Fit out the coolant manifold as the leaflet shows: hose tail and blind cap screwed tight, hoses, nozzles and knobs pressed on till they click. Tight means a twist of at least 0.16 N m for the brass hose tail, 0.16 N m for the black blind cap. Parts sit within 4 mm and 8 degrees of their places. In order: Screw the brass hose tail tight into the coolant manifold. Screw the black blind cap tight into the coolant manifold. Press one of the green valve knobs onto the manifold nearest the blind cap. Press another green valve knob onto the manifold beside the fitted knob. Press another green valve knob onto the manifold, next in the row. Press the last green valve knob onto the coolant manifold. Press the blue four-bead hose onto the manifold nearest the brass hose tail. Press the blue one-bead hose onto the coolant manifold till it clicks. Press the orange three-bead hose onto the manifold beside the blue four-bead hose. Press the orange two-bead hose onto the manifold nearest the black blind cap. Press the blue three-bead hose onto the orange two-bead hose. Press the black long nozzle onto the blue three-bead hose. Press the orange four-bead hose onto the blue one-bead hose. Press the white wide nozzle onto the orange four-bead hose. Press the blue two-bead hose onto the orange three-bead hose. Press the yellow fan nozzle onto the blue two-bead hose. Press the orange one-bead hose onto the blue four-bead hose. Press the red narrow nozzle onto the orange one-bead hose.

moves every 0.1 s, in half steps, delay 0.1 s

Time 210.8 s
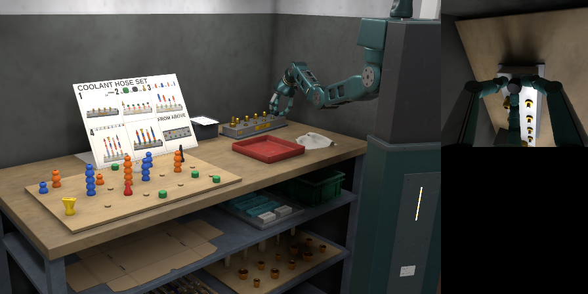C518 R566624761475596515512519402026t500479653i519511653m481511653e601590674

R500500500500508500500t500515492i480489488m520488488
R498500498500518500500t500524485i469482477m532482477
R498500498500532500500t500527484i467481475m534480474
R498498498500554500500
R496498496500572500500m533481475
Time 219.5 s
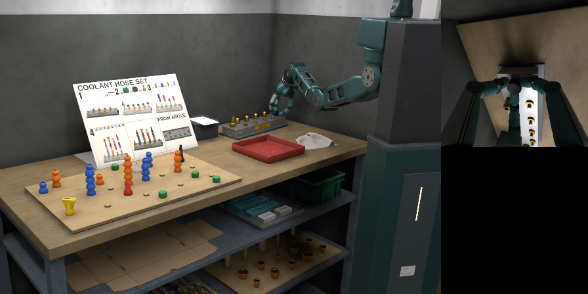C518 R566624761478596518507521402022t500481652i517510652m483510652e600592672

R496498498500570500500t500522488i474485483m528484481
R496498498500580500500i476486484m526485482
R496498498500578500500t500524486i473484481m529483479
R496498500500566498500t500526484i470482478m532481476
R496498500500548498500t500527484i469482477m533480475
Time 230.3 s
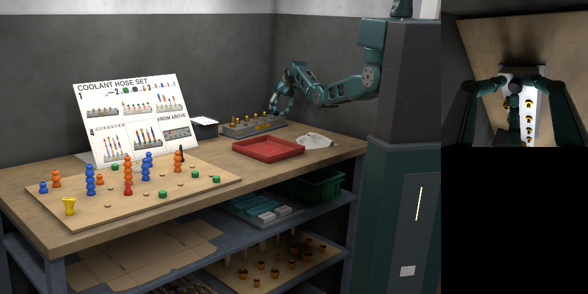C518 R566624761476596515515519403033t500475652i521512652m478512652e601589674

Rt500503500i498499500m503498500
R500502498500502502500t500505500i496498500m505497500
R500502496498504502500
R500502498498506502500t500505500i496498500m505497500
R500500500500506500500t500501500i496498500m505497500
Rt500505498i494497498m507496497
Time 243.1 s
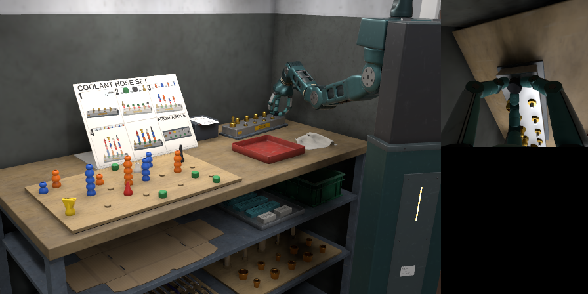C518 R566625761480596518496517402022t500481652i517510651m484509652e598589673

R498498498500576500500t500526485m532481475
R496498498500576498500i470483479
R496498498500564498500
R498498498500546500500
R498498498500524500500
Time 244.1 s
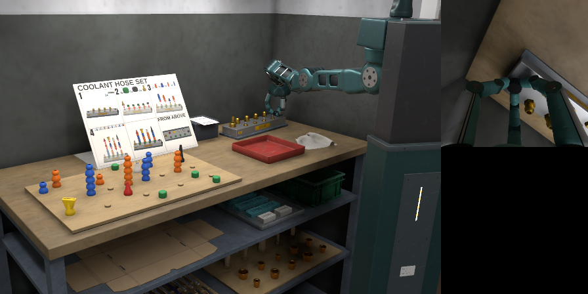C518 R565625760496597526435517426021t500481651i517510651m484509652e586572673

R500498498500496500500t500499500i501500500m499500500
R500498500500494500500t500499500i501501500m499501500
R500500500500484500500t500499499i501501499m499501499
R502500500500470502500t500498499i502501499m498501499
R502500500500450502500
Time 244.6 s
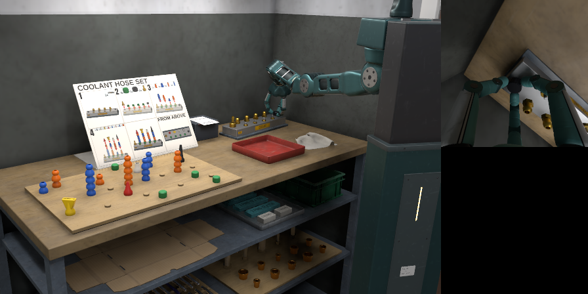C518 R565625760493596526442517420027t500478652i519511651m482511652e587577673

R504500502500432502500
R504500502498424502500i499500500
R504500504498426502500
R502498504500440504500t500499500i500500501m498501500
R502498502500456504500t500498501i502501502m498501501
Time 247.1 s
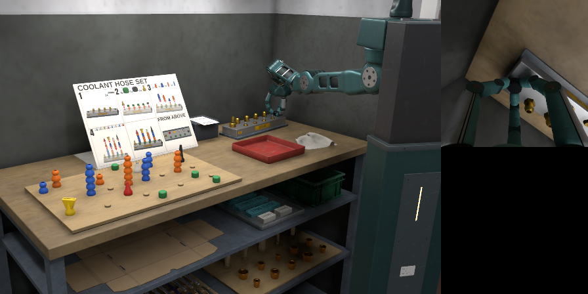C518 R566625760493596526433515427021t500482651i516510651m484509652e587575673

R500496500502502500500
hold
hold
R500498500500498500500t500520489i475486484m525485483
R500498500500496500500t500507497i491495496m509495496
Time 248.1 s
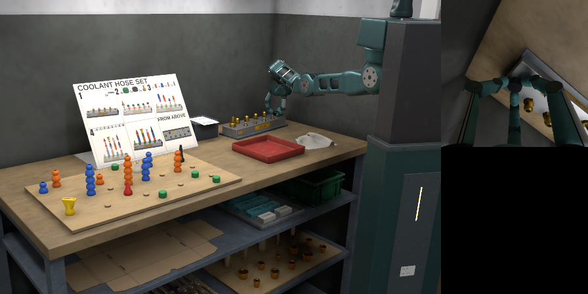C518 R565624760491596526440516422027t500479652i519511652m481511652e588577673

R504502502500430500500t500498499
R504500502500420500500
R504500502500422502500t500499500m498501500
R504498504500434502500t500499501i501501501m498501501
R502500502500452502500t500498501m498501501
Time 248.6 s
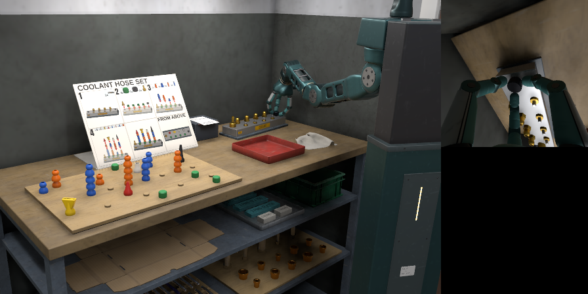C518 R566624760478596515497515401031t500476651i521512651m479512651e597588673

R500500500500474500500
R500500500
Ri501500500
hold
Rt500502500i498499500m502499500
R502502500500502500500t500504500i496498500m504498500
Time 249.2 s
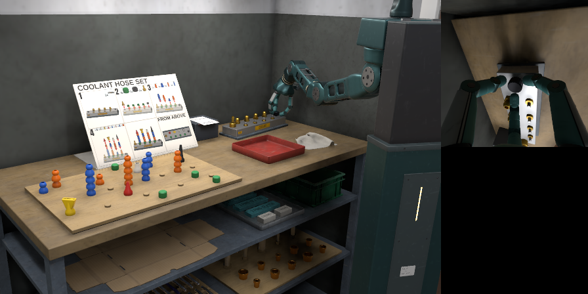C518 R566624761476596512513515402034t500475652i522513652m478513652e600586675

R502502500500504502500
R500500498500504502500t500504500i496498500m504498500
R500500498500504500500t500504500i496498500m504498500
R500500500500504500500t500499500i496498500m499500500
R500500500500508500500t500509496i488493494m512493494
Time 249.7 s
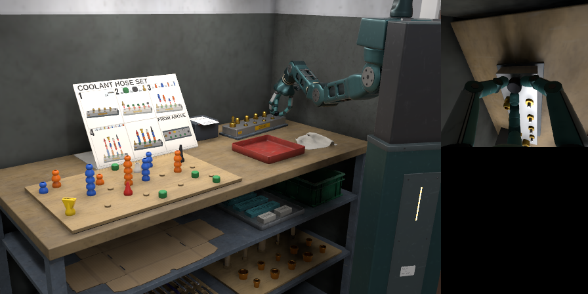C518 R566624761476596512510515402025t500479653i518511653m482511653e600587675

R500500500500518500500t500519490i476486484m525486484
R498500500500530500500t500522489i474485482m527484482
R498498498500550500500t500519491i478487486m524486485
R498498498500568500500t500519490i476486485m526485483
R496498498500576498500t500522488i473485482m529483480
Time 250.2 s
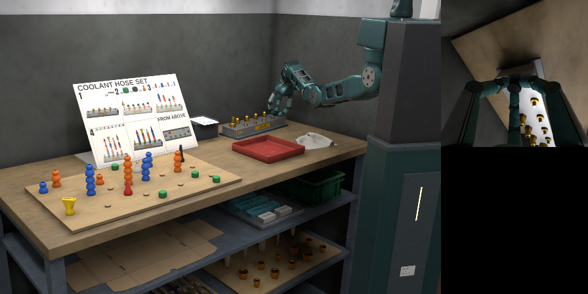C518 R566625760480596518482515403022t500481652i516509651m483510652e597588673

R496498498500576498500t500525485i471483478m532481476
R496498500500564500500t500526485i470482477m532481475
R498498500500546500500
R500498500502524500500t500525485
hold
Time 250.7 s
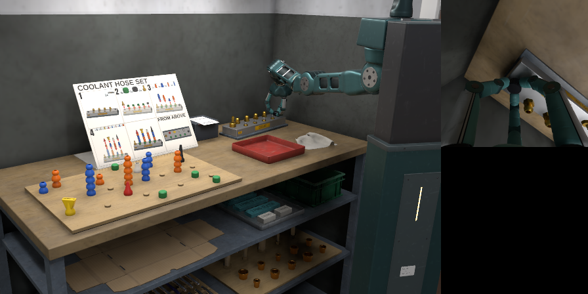C518 R566625760492596525435514426021t500481651i516509651m483510652e588576673

R500498500500502500500
hold
hold
R500498500500498500500t500519489i476486484m525485483
R500498500500496500500t500507497i491495496m509494496
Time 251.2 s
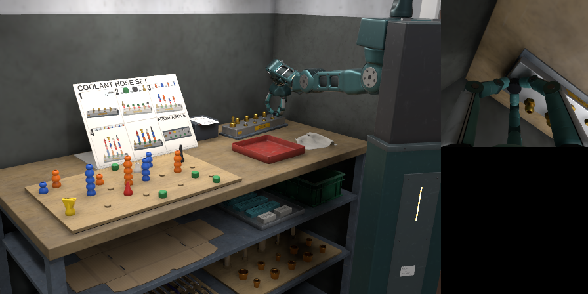C518 R566625760493596525433514427021t500481651i516509651m483510652e587574673

R500498500502496500500t500499500i501500500m499500500
R500498502502494500500t500499500
R500498502500482500500t500498500i501501500m499501500
R502500502500468500500t500498500m499501500
R504502500500446500500t500498500i501500499m498501500
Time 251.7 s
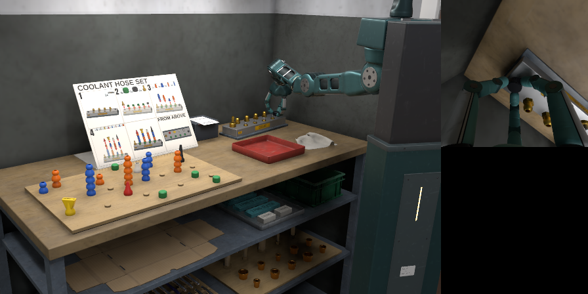C518 R565624760491596525441515421027t500478652i519511652m481511652e588577673

R504502502500430500500
R504500502500420500500
R504500502500422500500
R502500502500434502500i501501500m499501500
R502500502500452502500t500499500i502501501m498501500
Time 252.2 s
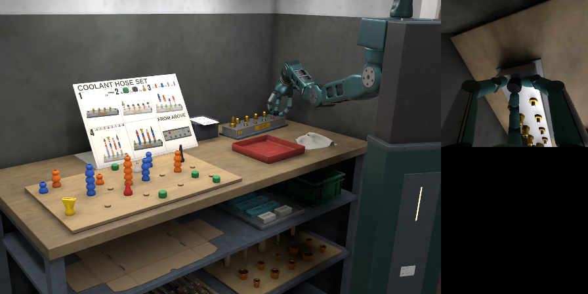C518 R566624760479597515499515401029t500477652i519511651m480512652e597588673

R500500502500474502500t500498501i502501501
Ri502501501
R500500500500498500500
Rt500499500
hold
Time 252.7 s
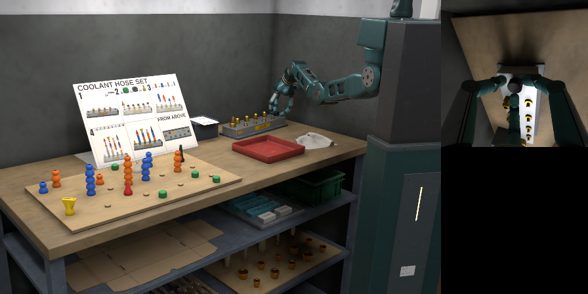C518 R566624761476596511515515402034t500475653i522512652m478513652e601585675

Rt500503500i498499500m502499500
R500500498500504500500t500505500i496498500m504498500
R498500498
R498500498500506500500t500505500i496498500m504498500
Rt500501500i496498500m504498500
R500500500500504498500t500505498i494496497m506496497
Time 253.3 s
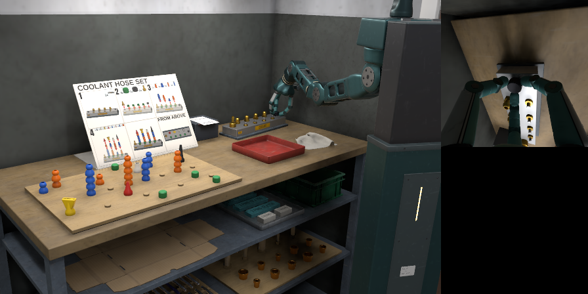C518 R566624761476596512512515402026t500479653i519511653m481511653e601586675

R498500500500508500500t500516492i481489489m519489489
R498500500500518500500t500526485i470483478m531482478
R498498500500530500500t500527483i468481475m533481475
R498498498500550500500i469482477
R498498498502568500500t500524487i472484480m529483479
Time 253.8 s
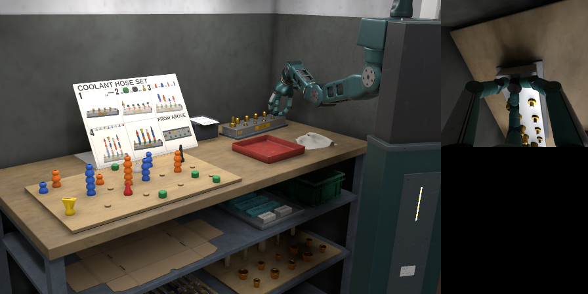C518 R566625761479597515496514401021t500481651i516509651m483510652e599587674

R496498498502576500500t500524486i471483479m530482478
R496498498500576500500t500526485i469482477m532482476
R496498500500564500500
R498496500500546498500
R498496500500524498500
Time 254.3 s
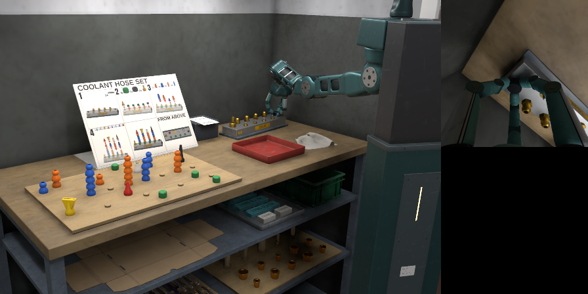C518 R566625760491597525440515421021t500481651i516509651m483510651e589579673

hold
R500496500502502500500t500523487i472484480m529483479
Rt500524486i471483479m530482478
hold
Rt500517492i479488488m522487487
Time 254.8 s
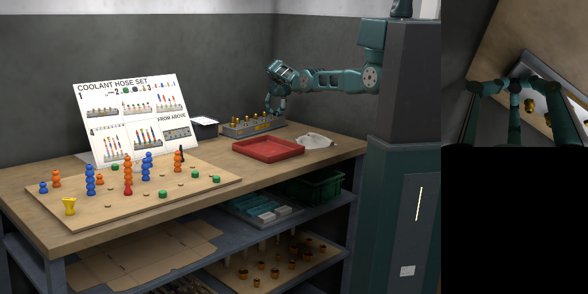C518 R566625760494597525435515426021t500481651i516509651m483510651e587573673

R500498500500498500500t500506498i492496497m508495497
R500498500500496500500t500499500i501500500m499500500
R500498500500496500500
R500500500500494500500t500499499i501500499m499501499
R500500500500482502500t500498499i501501499m499501499
R502502500500468500500m498501499
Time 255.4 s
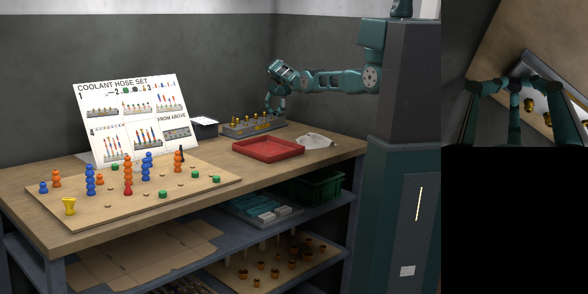C518 R565624760493597525437515424026t500479652i519511652m481511652e587575673

R504502500500448500500t500498500m498501500
R504500502500432500500t500499500
R504500502500422500500
R504500502500422500500t500499501i502501501m499501501
R502500502500436502500t500498501m498501501
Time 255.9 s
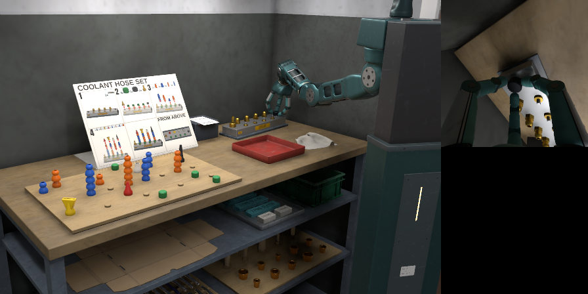C518 R566624760483597519480515403030t500476651i520511651m480512651e595587673

R502500502500454502500i502501501
R500500502500474500500i502501501
hold
Rt500499500
hold
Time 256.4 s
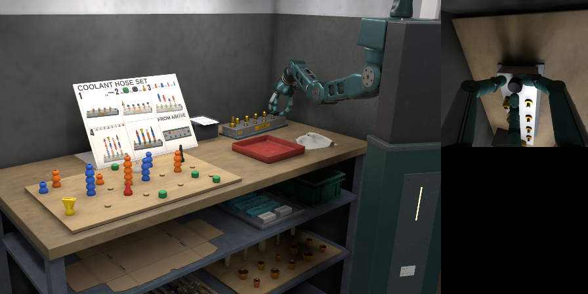C518 R566624761477597512515515402034t500475652i522513652m478513652e600585675

Rt500502500i498499500m502499500
R502500498498502502500t500504500i496498500m504498500
R502500498498504502500t500504500
R500500500498506500500t500504500i496498500m504498500
R498502500500506500500t500504500i496498500m504498500
R500500500500504500500t500499500i496498500m502499500
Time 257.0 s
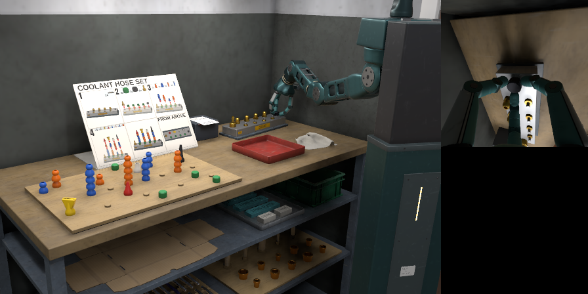C518 R566624761477597511513514402027t500478652i519511652m481511652e600585675

R500500498500506500500t500505498i493496497m507496497
R500500500500516500500t500516492i480489488m520488488
R498502500500530500500t500526486i470483477m531482477
R498500498500550500500t500527484i468481475m533481474
R498500498500566498500i469482476
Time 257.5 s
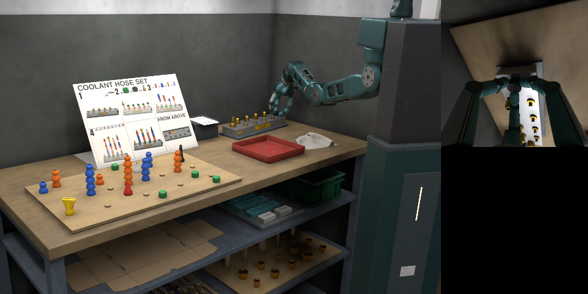C518 R566624761478597514500514401021t500481652i516509651m483510652e599587674

R496498498500574498500i470482477m532481475
R496498498500574500500
R498498500500562500500
R498498500500546500500
R500498500500524498500
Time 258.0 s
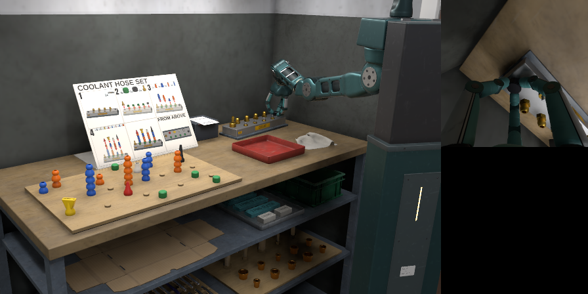C518 R566625760490597523445514418021t500481651i516509651m483510652e589579673

R500498500
R500498500500502500500
hold
hold
hold
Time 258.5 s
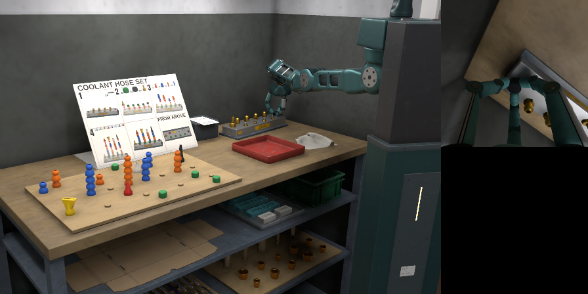C518 R566625760493597524436514425021t500481651i516509651m483510652e587573674

hold
hold
R500496502
hold
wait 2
R500496500502498500500t500513494i483490491m518489490
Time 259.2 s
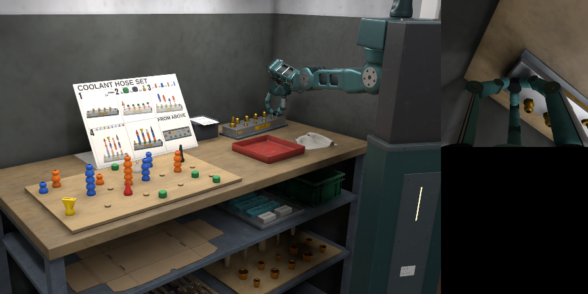C518 R566625760493597524436514424021t500481651i516509651m483510652e587572674

R500496500502496500500t500499500i499500500m501500500
R500496500500494500500i501500500m499500500
R502498502500494502500t500499500m499501500
R502500502500484502500t500499499i501500499m499501499
R502502500500470500500t500497500i501500499m498501500
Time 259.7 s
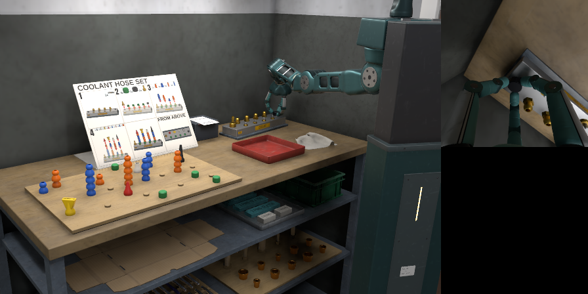C518 R566624760491597524439514422025t500479651i519511652m482511652e588575674

R502502500500448500500
R504502502500432500500t500499500
R504500502500424500500
R504500502500424500500
R502500502500438502500t500499500i502501500m498501499
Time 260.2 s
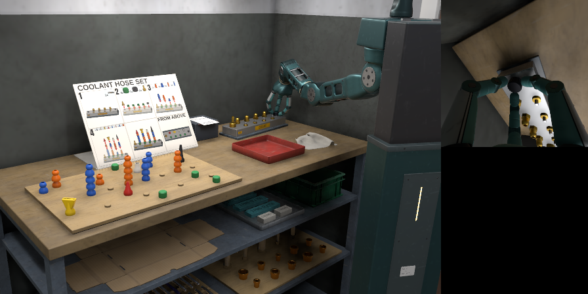C518 R566624761481597516487514402029t500477651i519511651m480512652e595586673

R502500504500454502500t500498501i502501501m498501500
R500498502500476502500i503501501
Rt500498501
R500500498500498500500
hold
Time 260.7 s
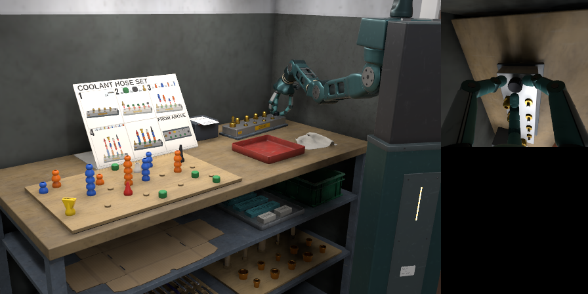C518 R566624761477597511515514402033t500475652i522512652m478512652e601584676

hold
hold
Rm499501500
R500502500
R498502498
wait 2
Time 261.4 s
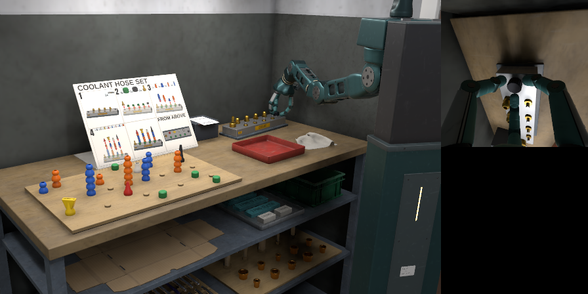C518 R566624761477597510515514402034t500475652i522513652m477513652e601585676

hold
R500500500500502500500t500504500i496498500m504498500
R500500502500504500500
R500500502500504500500t500504500i496498500
R500500500500504500500t500504500i496498500m504498500
R500500500500506500500t500504500i500500499m504498500
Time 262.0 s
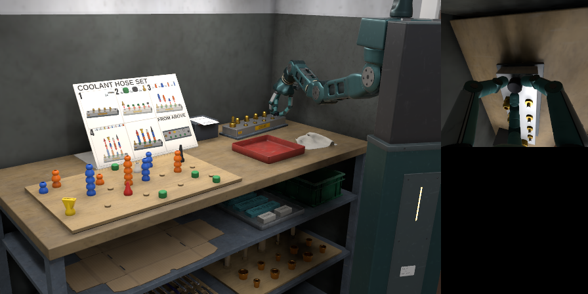C518 R566624761477597511513514402027t500479652i519511653m480511652e600585675

R500500500500508500500t500501500i499499499m501500500
R500500500500516500500t500510495i486492493m513492493
R500500498500528498500t500518490i475486485m523487485
R498500498500548498500t500519489i475485484m525486484
R498500498500566500500t500518490i476486485
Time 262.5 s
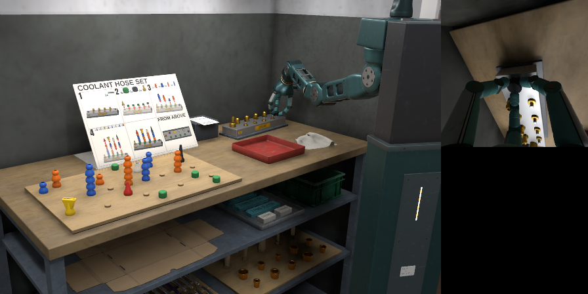C518 R566625761480597514497514401022t500481652i517510651m483510652e598586674

R498498498502574500500t500519490i475486485m525486484
R498498498502572500500t500521488i473484482m528484481
R498498500500560500500t500524486i470483478m531482478
R498498500500544500500t500525485i468482477m532482476
R500498500500524500500t500520489i474485483m526485483
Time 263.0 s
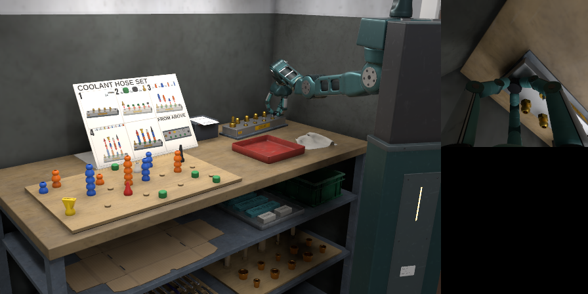C518 R566625760491597523443514419021t500482651i516509651m483510651e589579673

R500498500t500517491i477487486m523487486
hold
hold
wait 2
R500496502
hold
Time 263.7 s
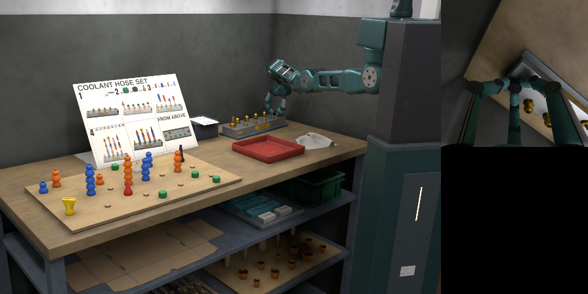C518 R566625760493597524437514423021t500481651i516509651m483510651e588573674

hold
R500496502502498500500t500513494i482490491m518490490
R500496502502496500500t500505498i494496497m506496497
R500498502500496500500t500499500i500500499m499500500
R500498502500494500500t500499500i501500500
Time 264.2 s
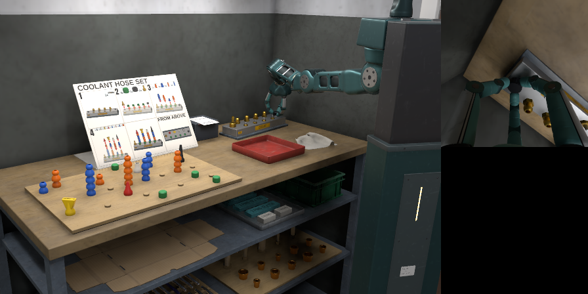C518 R566624761493597524439514422023t500481652i518510652m482510652e588574674

R500498502500484500500t500498500i501500500m499501500
R502500500500470500500t500498500i500500499m498501500
R504502500500450500500t500497500i500500499
R504502502500434500500i500500499
R502502502500426502500t500499500
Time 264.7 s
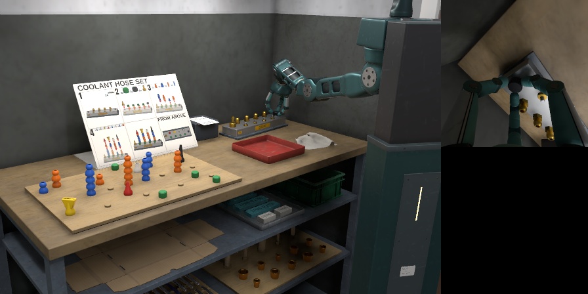C518 R566624761487597521462515408029t500478652i520511651m480512652e591582673

R502500502500426502500t500499500i501501500m499501500
R504500502500438500500t500499500
R502498502500456500500t500498500i502501501
R500500500500476500500m499501501
Rt500498501
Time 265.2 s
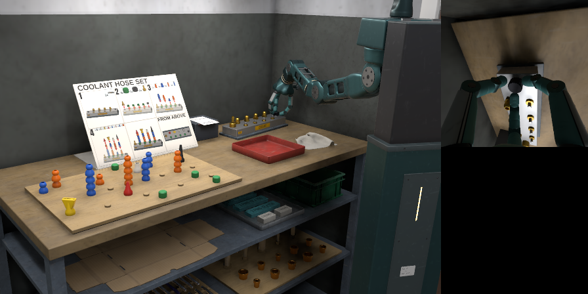C518 R566624761478597511513514402032t500475652i521512652m479512652e600585675

R500500500500498502500m499501500
hold
hold
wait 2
R498502498
hold
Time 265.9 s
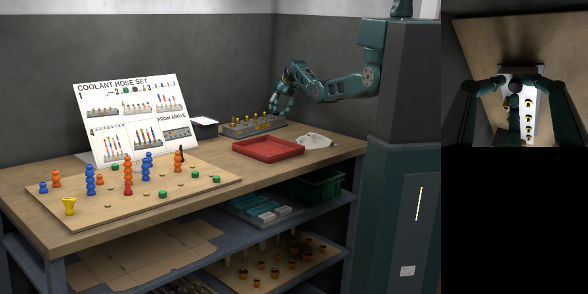C518 R566624761477597511515514402035t500474653i522513652m478513652e600584676

R500502498
hold
hold
hold
R500500500498502498500t500505500i496498500m504498500
R498500500498504498500
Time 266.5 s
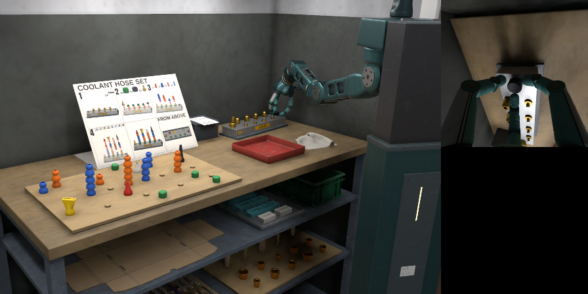C518 R566624761477597511515514402035t500474653i522513652m478513652e600585675

R498500500500504500500t500506500i496498500m504498500
R500498500500504500500t500506500i496498500m504498500
R500498500500506500500t500506500i500500499m504498500
R500500500500508500500t500505497i494497497m506497497
R500500498500516500500t500515492i480489489m519489489
